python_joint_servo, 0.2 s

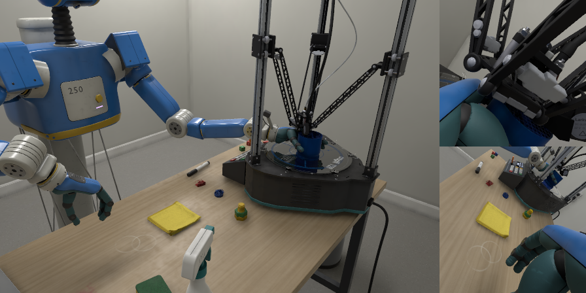R joints 26 69 -24 105 -84 67 140, 516 -270 148, 0 0 -100, 39 92 0, 42, tips 15 18 124, 21 75 126, 4 76 125. L joints 34 17 16 66 3 -20 90, 817 393 194, 90 -40 -17, -40 -92 0, 88, tips 15 7 124, 21 -101 125, 4 -92 125. Torso joints 580. Base. Camera 1169 -613 644, -54 73 -41, 80 60 2
right.servo_j([0.460, 1.199, -0.421, 1.830, -1.458, 1.171, 2.437])
right.gripper.move(0.042)
right.move_thumb(0.015, 0.018, 0.124)
right.move_index(0.021, 0.075, 0.126)
right.move_middle(0.004, 0.076, 0.125)
left.servo_j([0.586, 0.305, 0.275, 1.146, 0.048, -0.349, 1.572])
left.gripper.move(0.088)
left.move_thumb(0.015, 0.007, 0.124)
left.move_index(0.021, -0.101, 0.125)
left.move_middle(0.004, -0.092, 0.125)
torso.move(0.580)
base.move(0.000, 0.000, 0.000)

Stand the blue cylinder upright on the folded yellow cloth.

left.gripper.move(0.087)
left.move_index(0.021, -0.101, 0.126)
left.move_middle(0.004, -0.087, 0.125)
